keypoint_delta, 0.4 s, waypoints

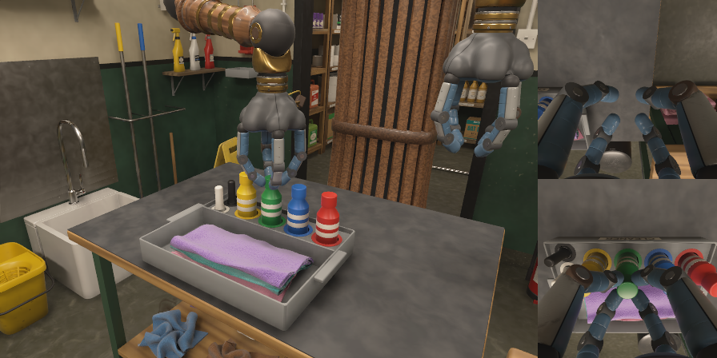R 6 283 716, 0 100 0, 19 0 -98, 22, tips 0 -21 178, 21 0 178, 0 21 178, -21 -1 178. L 354 179 626, 0 100 0, 98 0 19, 40, tips 0 30 179, 30 0 179, 0 -30 178, -30 0 179. Base. Camera 428, 0 37 93, 100 0 0

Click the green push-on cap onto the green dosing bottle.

R499505500504501485499501515t500520488i469500480m500468480r530501480 L500501500496500499505500501t500500500i500500500m500500500r500500500 B500500500
